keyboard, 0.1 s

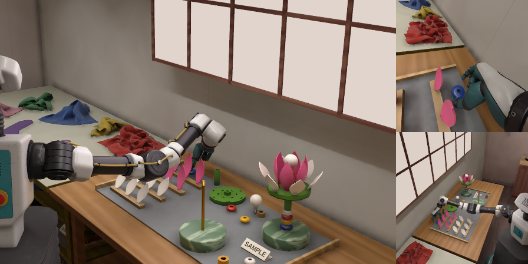R -14 869 2093, -41 91 3, 8 0 100, 39, tips 15 10 124, 15 84 125, 6 43 74, -10 40 66, -22 39 59. Base. Camera 915, 0 33 94, 100 -1 0

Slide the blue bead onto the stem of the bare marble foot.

-
